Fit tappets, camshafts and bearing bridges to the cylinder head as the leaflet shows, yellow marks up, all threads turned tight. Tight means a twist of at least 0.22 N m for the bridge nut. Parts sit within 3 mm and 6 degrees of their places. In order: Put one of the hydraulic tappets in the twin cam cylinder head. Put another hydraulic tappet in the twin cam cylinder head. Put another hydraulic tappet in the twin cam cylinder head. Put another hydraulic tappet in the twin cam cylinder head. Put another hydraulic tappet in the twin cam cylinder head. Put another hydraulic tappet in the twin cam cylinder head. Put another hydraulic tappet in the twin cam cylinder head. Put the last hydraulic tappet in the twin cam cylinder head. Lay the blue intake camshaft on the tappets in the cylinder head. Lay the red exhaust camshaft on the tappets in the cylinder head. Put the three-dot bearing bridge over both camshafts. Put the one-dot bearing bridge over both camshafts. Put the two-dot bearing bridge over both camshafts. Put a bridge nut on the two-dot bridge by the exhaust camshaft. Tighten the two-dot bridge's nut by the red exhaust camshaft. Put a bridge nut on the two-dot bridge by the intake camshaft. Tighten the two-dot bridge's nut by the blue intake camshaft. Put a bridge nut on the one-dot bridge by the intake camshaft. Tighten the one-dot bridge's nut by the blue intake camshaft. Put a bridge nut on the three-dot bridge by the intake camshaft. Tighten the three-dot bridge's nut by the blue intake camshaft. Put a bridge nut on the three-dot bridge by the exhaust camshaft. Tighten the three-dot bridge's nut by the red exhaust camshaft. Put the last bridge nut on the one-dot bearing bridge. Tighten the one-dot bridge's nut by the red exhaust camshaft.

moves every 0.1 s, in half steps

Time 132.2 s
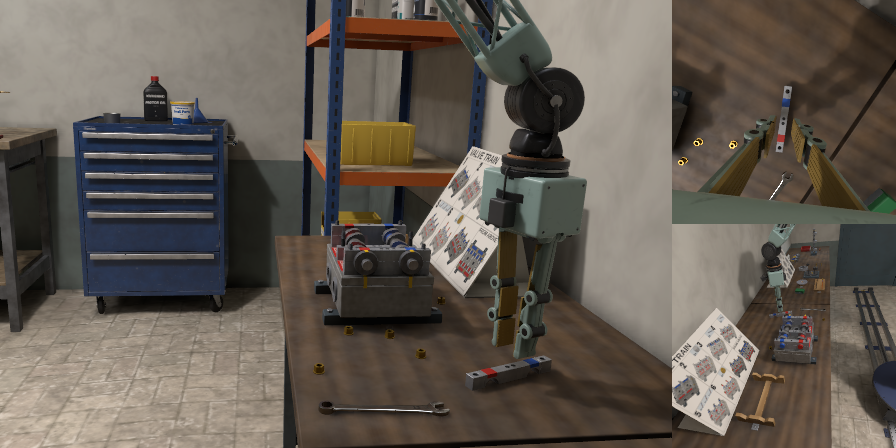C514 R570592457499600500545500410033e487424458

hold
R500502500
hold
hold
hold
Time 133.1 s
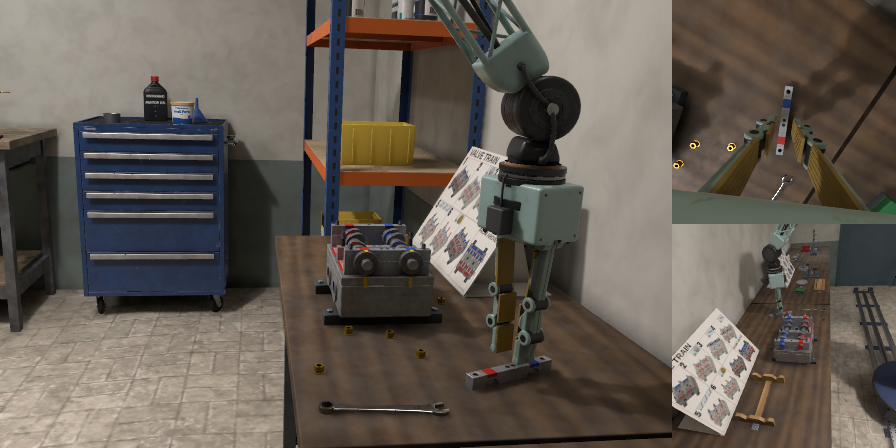C514 R570595458500600500545500411033e488426459

R498530499501500498500
R500528500
R500518500
R502510501
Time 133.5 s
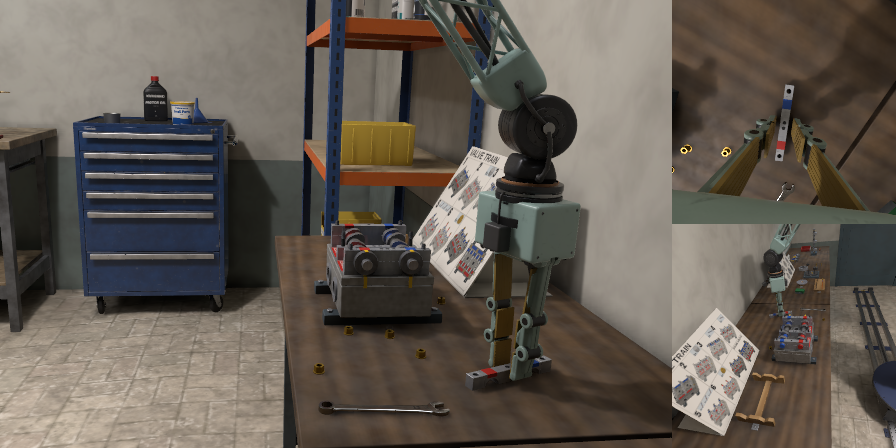C514 R570601458500600500545500411033e490429458

R500506500
hold
R500500500500500500468
R500500500
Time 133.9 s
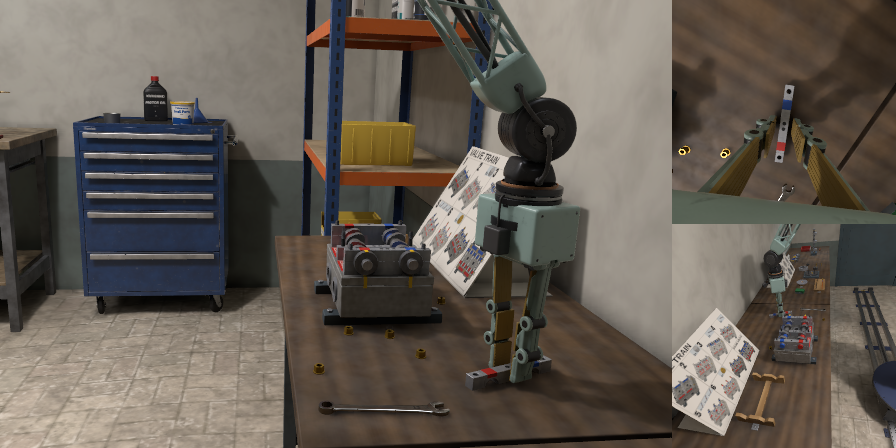C514 R570601458500600500545500411033e490430458

hold
hold
hold
hold
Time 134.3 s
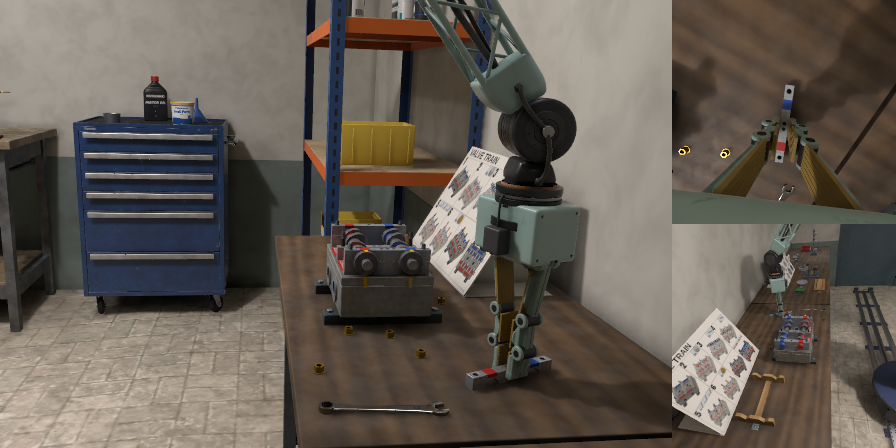C514 R570601458500600500545500411016e490430458

hold
hold
R500492500
R498478503
R493452513
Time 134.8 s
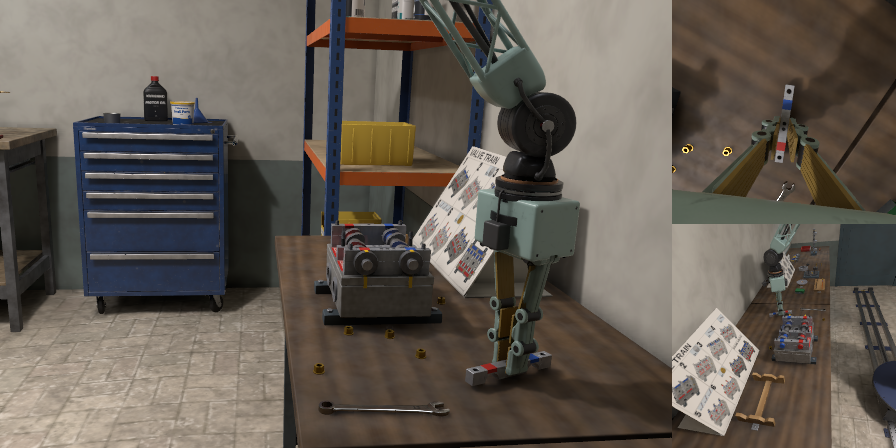C514 R570599458501600500545500411015e489428458

R485432524500502500500
R475418538499506502500
R465418551500508503500
R461420563500508503500
